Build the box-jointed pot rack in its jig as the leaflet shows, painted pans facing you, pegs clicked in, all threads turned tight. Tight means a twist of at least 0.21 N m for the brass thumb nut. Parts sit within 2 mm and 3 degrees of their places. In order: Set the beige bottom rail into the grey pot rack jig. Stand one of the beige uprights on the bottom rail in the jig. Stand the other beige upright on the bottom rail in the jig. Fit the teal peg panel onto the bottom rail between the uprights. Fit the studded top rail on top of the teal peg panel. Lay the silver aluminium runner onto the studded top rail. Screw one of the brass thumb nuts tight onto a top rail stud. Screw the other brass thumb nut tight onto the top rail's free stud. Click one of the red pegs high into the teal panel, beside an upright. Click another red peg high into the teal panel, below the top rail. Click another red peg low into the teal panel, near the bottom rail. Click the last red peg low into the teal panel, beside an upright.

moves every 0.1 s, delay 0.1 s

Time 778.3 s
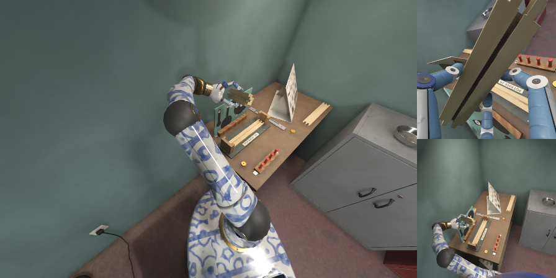C551 R535606398593537507470584454058t500452647i526517645m473517645e483563316

R548509518486485483500
R547514520486485484500e497517513
R545517521486485485500
R544520522486485485500
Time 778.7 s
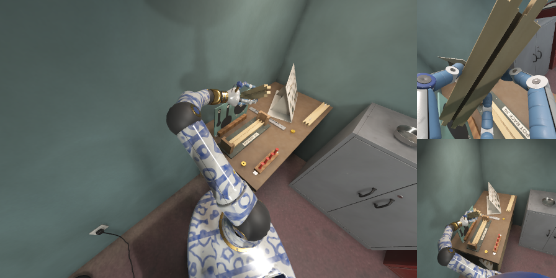C551 R559609408596513524507573432058t500452647i526517645m473517645e483567320

R542522523486484486500
R541523523486484487500
R541524523487485487500i488491495m511492495
R542524523487485487500
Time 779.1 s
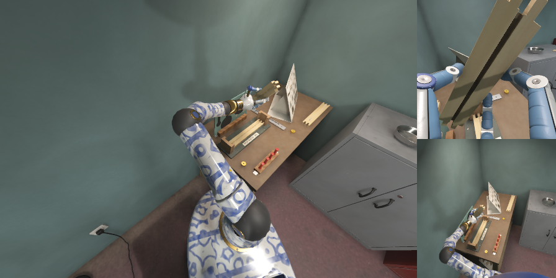C551 R575617417591501542534555424058t500452647i526517645m473517645e483581329

R542524523486485488500
R538522520487487489500i492487496m506490498
R532519517489489491500i495486497m504489498
R522513512493492494500
